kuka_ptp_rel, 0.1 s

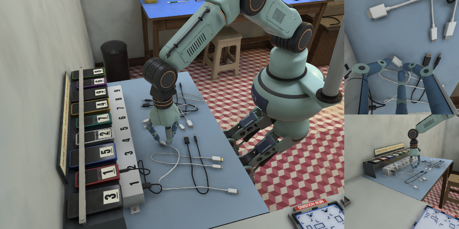R joints -23 42 70 -1 62 -127, 531 251 38, -6 3 -100, -87 49 7, 23, tips 0 -35 147, 10 6 146, -11 6 146. Torso joints 203. Base. Camera 659 833 672, -18 -73 -66, -97 24 0

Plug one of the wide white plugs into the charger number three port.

PTP_REL {A1 -0.03, A2 -0.20, A3 0.30, A4 0.15, A5 -0.30, A6 3.43}
GRIP(23.2)
